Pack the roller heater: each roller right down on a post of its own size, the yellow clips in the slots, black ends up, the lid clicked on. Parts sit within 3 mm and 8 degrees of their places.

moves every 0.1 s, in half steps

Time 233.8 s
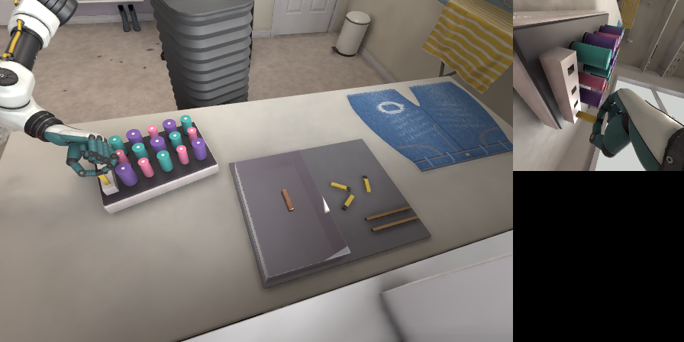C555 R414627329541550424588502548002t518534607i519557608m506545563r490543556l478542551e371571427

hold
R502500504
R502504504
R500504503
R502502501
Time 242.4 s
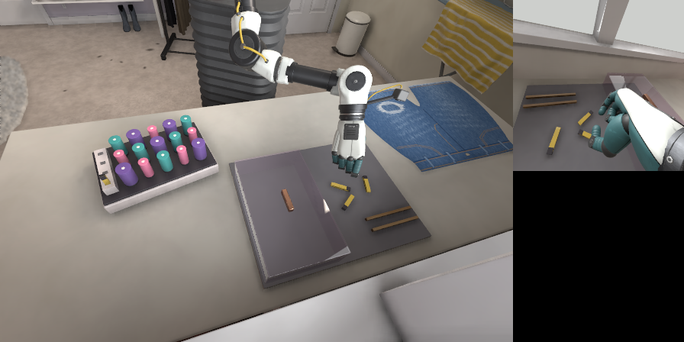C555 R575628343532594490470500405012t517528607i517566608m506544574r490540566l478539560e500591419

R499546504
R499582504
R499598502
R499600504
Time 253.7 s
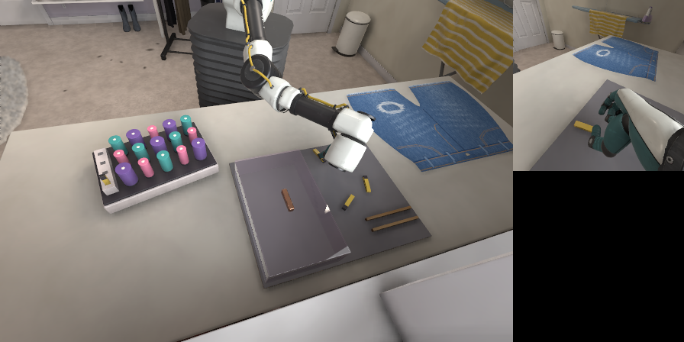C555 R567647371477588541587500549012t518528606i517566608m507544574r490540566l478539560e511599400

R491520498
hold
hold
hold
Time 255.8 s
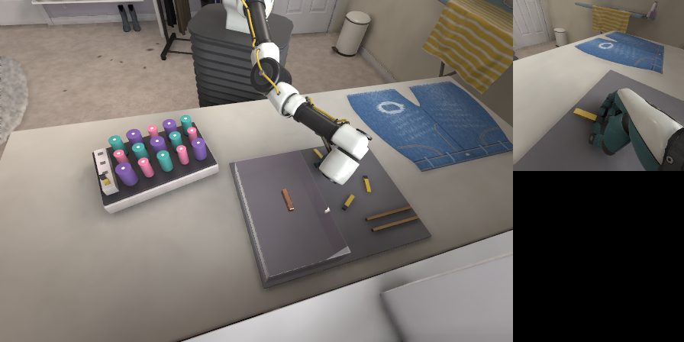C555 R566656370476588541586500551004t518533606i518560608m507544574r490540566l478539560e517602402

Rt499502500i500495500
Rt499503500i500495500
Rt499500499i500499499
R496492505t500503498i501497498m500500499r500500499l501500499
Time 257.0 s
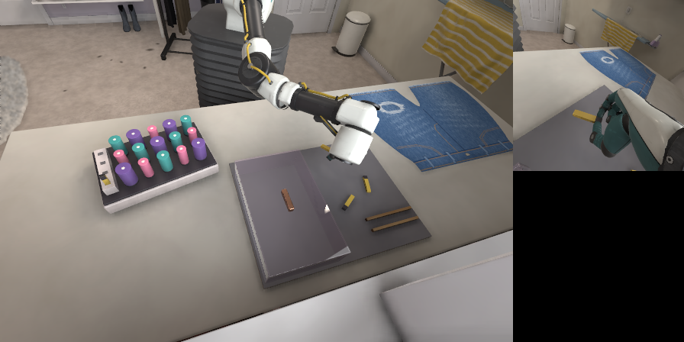C555 R571640365493597522575491566001t518534606i519557608m507544567r491540559l479539554e508597398

R517456486478478468500m500500497r500501498l500500498
R515456486478478468500m500500497l500501498
R516456485478478468500r499501498
R516456485478478468500m500501498r499501499
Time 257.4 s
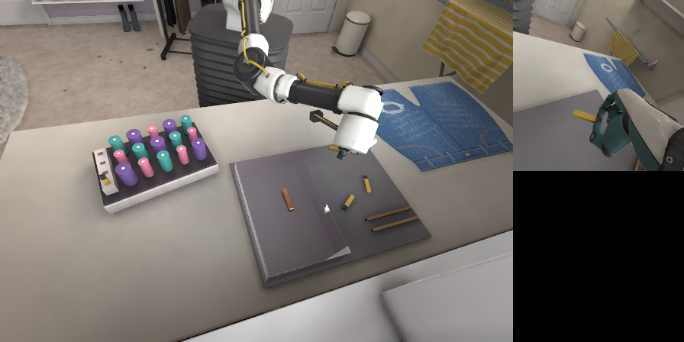C555 R575632361512599507562487577001t518534606i519557608m507544563r490541557l479540552e505593396

R517456486478478468500r499501499l500501499
R516456485478478468500r500502499
R516458485478478468500
R516458485478480468500l500501500
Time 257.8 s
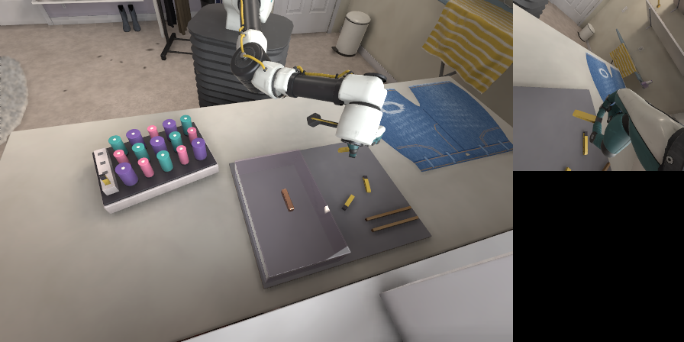C555 R580624357532595496547488587002t518534606i519557608m507545562r490542556l478541551e504590395

R516458485478480468500
R516458485478478468500
R517460483478478468500
R517462483478478468500
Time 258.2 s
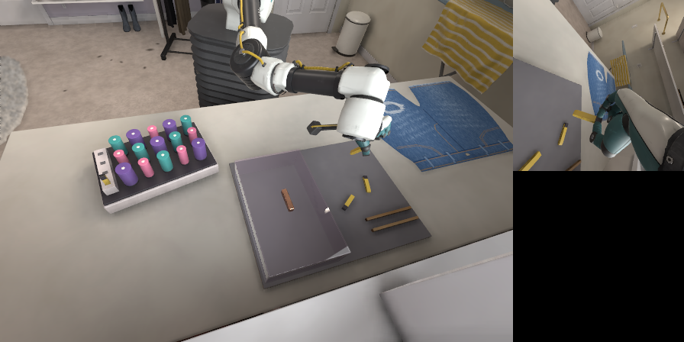C555 R584617353553584489532493595002t518534606i519557608m507545562r490543556l478542551e503587394

R516466485478480468500
R513476488481482473500
R508492491486486480500
R504504495492492488500
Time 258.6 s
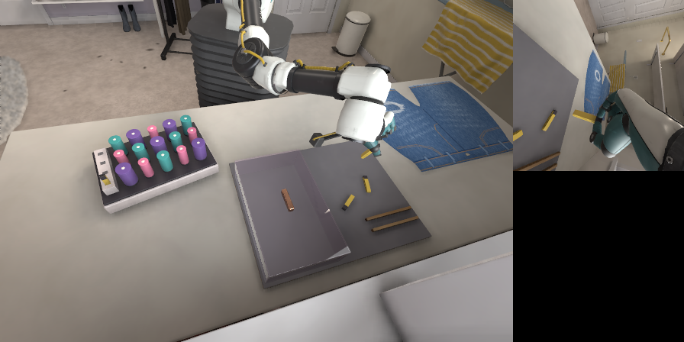C555 R587613350567573487520499598002t518534606i519557608m507545562r490543556l478542551e505586394

hold
hold
R499496504
hold
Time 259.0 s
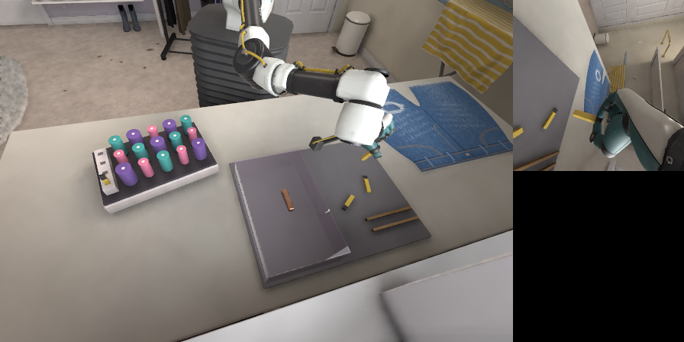C555 R588614350568572486520500598002t518534606i519557608m507545562r490543556l478542551e505586394

hold
hold
B499499495
B499498485
B498497473
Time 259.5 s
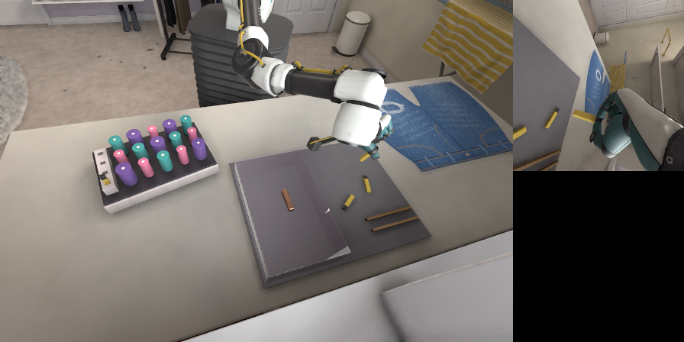C555 R585614348568572485522500598002t518534606i519557608m507545562r490543556l478542551e503587394

B497496462
B495494452
B494493443
B493492434
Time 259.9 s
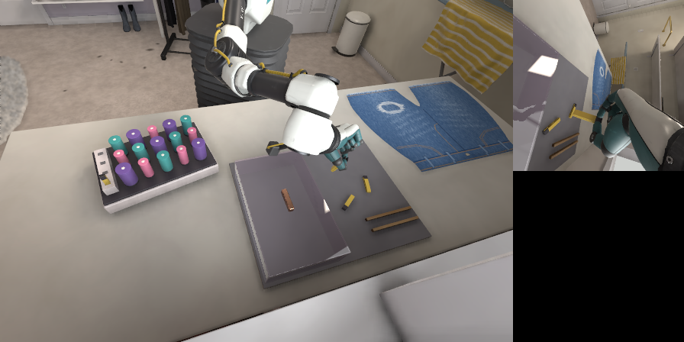C555 R559614337565572477534500594002t518534606i519557608m507545562r490543556l478542551e484586393

B493492427
Rt500504499i500494498 B493491422
B493491418
B492491415
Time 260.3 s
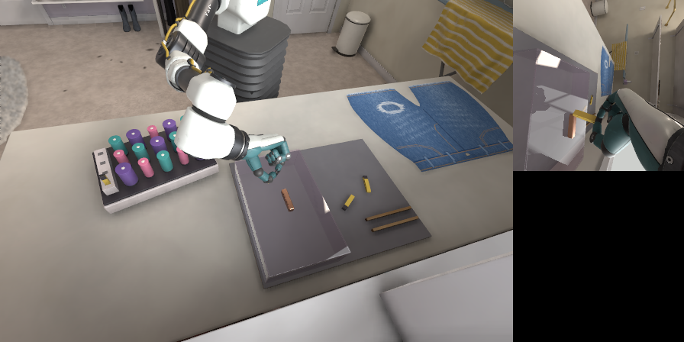C555 R514614325559572463554500584002t518534606i518557608m507545562r490543556l478542551e453586396

B492491416
B492490417
B492490420
B492491423
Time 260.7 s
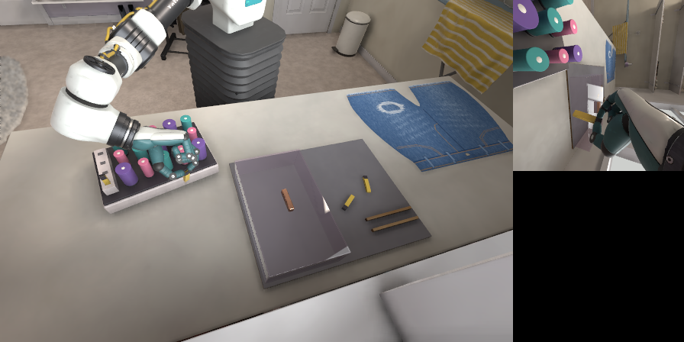C555 R463614324548572450572500569002t518534607i518556608m507545562r490543556l478542551e420586408

B493492430
B494493438
B495494445
B496495455
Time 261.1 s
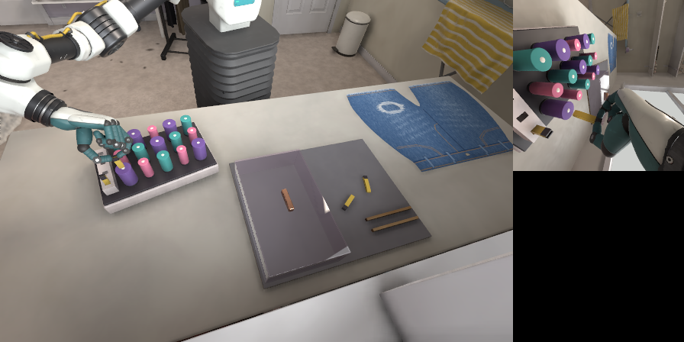C555 R424614332538572442584500555002t518534607i518556608m507545562r490543556l478542551e398587422

B497496466
B498498477
B499499488
hold
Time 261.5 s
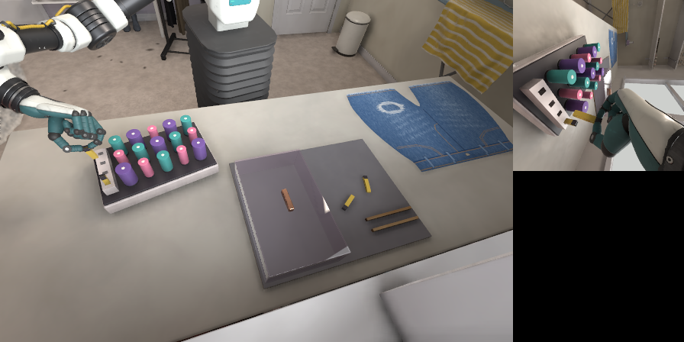C555 R409614337534572439587500548002t518534607i518556608m507545562r490543556l478542551e390587429

hold
hold
hold
hold
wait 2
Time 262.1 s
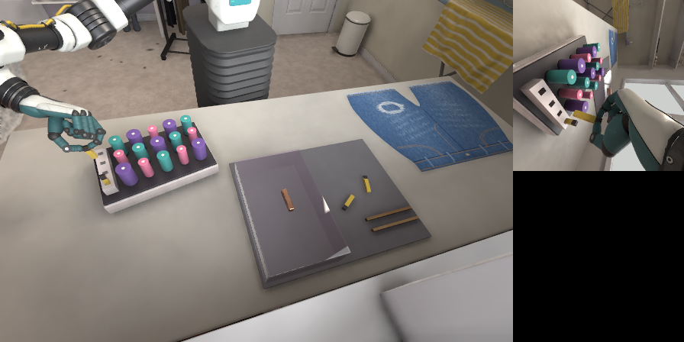C555 R409614337534572440587500549002t518534607i518556608m507545562r490543556l478542551e390587429

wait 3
R502516501502500501500
R501536496
R501550493504500501500
R499544492503500503500
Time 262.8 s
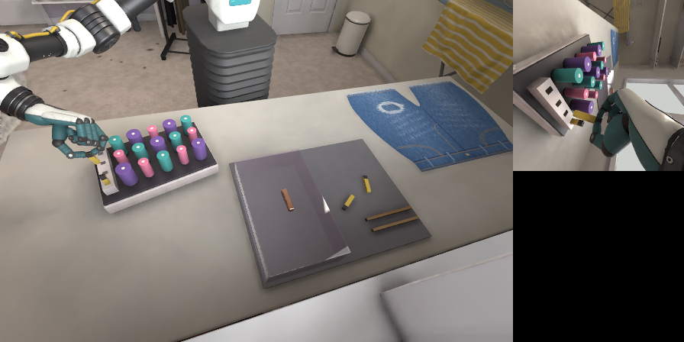C555 R409620336534573441587499549002t518534607i518556608m507545562r490543556l478542551e393589426

R505530494
R511516496
R514506499
R514504499
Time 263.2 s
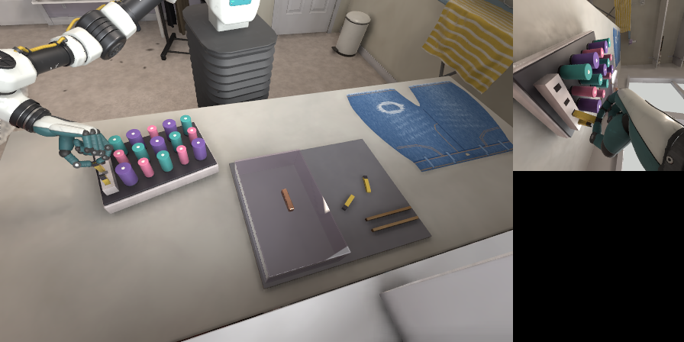C555 R410625334533574441587500549002t518534607i518556608m507545562r490543556l478542551e397591424

R513504498
R511504499498500499500
R505502507490500494500
R497500516478500486500
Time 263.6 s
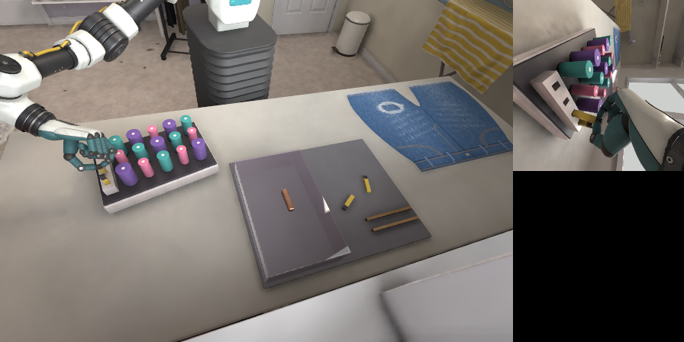C555 R412627333534572440587500549002t518534607i518556608m507545562r490543556l478542551e397592424

R488498524469500484500t501505498i501494496
R488498524466500481500t501507497i501493495
R490498521472500484500t501508497
R494498516478500486500t501507497
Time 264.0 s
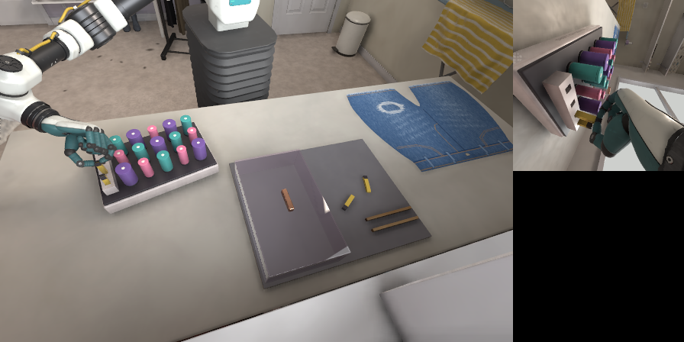C555 R410627336541555427587500549002t518534607i518556608m507545562r490543556l478542551e385590435

Rt501505498i501495497
hold
R503496505498500499500
hold
